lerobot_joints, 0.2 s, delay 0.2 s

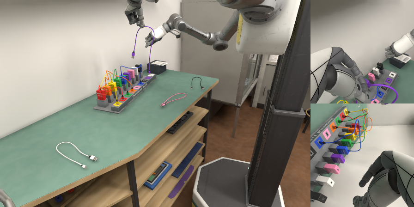R joints 20 42 -18 121 37 -60 -47, 674 -277 1076, 73 -22 -65, 29 96 0, 11, tips 15 31 134, 16 70 136, 7 47 80, -11 43 71. L joints 92 62 -84 125 72 -38 66, 589 19 1233, -13 -32 -94, -82 57 -8, 0, tips 19 -46 123, 20 -56 124, 7 -49 68, -11 -47 60. Torso joints 849. Base. Camera 151 986 1373, 32 -82 -48, -94 -34 -4
{"right_j1.pos": 19.6, "right_j2.pos": 41.6, "right_j3.pos": -17.7, "right_j4.pos": 120.8, "right_j5.pos": 37.3, "right_j6.pos": -59.6, "right_j7.pos": -47.3, "right_grip.pos": 11, "right_thumb_x.pos": 15.4, "right_thumb_y.pos": 31.1, "right_thumb_z.pos": 133.9, "right_index_x.pos": 16.4, "right_index_y.pos": 69.6, "right_index_z.pos": 135.5, "right_middle_x.pos": 7.0, "right_middle_y.pos": 47.4, "right_middle_z.pos": 80.1, "right_ring_x.pos": -11.1, "right_ring_y.pos": 43.3, "right_ring_z.pos": 71.3, "left_j1.pos": 91.8, "left_j2.pos": 62.4, "left_j3.pos": -83.9, "left_j4.pos": 124.7, "left_j5.pos": 71.8, "left_j6.pos": -38.1, "left_j7.pos": 65.7, "left_grip.pos": 0, "left_thumb_x.pos": 18.8, "left_thumb_y.pos": -45.6, "left_thumb_z.pos": 123.0, "left_index_x.pos": 20.5, "left_index_y.pos": -55.6, "left_index_z.pos": 124.2, "left_middle_x.pos": 7.0, "left_middle_y.pos": -48.7, "left_middle_z.pos": 67.7, "left_ring_x.pos": -10.8, "left_ring_y.pos": -46.9, "left_ring_z.pos": 60.3, "t1.pos": 849.2, "forward.pos": 0.0, "left.pos": 0.0, "turn_left.pos": 0.0}

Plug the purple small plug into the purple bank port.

{"right_j1.pos": 19.6, "right_j2.pos": 41.6, "right_j3.pos": -17.7, "right_j4.pos": 120.9, "right_j5.pos": 37.4, "right_j6.pos": -59.6, "right_j7.pos": -47.3, "right_grip.pos": 11, "right_thumb_x.pos": 15.6, "right_thumb_y.pos": 30.7, "right_thumb_z.pos": 133.9, "right_index_x.pos": 16.3, "right_index_y.pos": 70.1, "right_index_z.pos": 135.4, "right_middle_x.pos": 6.9, "right_middle_y.pos": 47.0, "right_middle_z.pos": 79.9, "right_ring_x.pos": -11.0, "right_ring_y.pos": 43.3, "right_ring_z.pos": 71.4, "left_j1.pos": 91.9, "left_j2.pos": 50.1, "left_j3.pos": -80.4, "left_j4.pos": 121.6, "left_j5.pos": 59.8, "left_j6.pos": -46.0, "left_j7.pos": 88.1, "left_grip.pos": 0, "left_thumb_x.pos": 23.8, "left_thumb_y.pos": -78.6, "left_thumb_z.pos": 102.0, "left_index_x.pos": 26.9, "left_index_y.pos": -27.0, "left_index_z.pos": 100.3, "left_middle_x.pos": 7.0, "left_middle_y.pos": -48.3, "left_middle_z.pos": 67.4, "left_ring_x.pos": -10.8, "left_ring_y.pos": -47.0, "left_ring_z.pos": 60.3, "t1.pos": 849.2, "forward.pos": 0.0, "left.pos": -0.1, "turn_left.pos": 0.0}
